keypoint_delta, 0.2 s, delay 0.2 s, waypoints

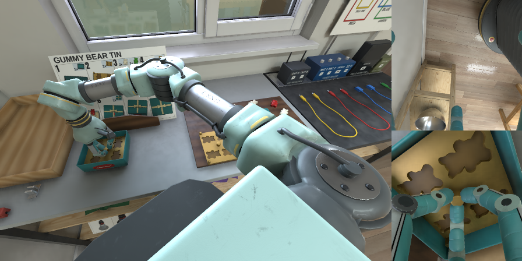R -338 492 321, 2 100 0, -77 2 -64, 9, tips 0 -13 145, 12 7 145, -9 6 145. L -461 357 -179, 0 100 0, 58 0 82, 142, tips 0 82 147, 71 -41 147, -71 -41 147. Base. Head -37 50. Camera 525, 0 77 64, 100 0 0

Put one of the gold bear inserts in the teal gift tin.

R500507499502501503495501498t500497500i502501500m498501500 L500500500501500499499500500 B500501500 E504500
